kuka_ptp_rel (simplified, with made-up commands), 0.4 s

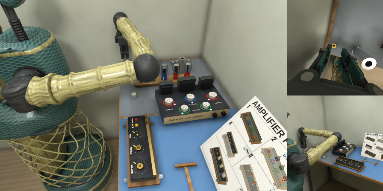R joints 97 5 98 109 -82 -91 -72, 496 261 101, 0 8 -100, -5 -100 -8, 30. Torso joints 508. Base. Camera 526 -875 685, 5 76 -64, 99 -11 -5

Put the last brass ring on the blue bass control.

PTP_REL {A1 -3.01, A2 -0.46, A3 -3.71, A4 0.42, A5 -4.18, A6 2.72, A7 0.34}
SET_torso({t1 1.3})
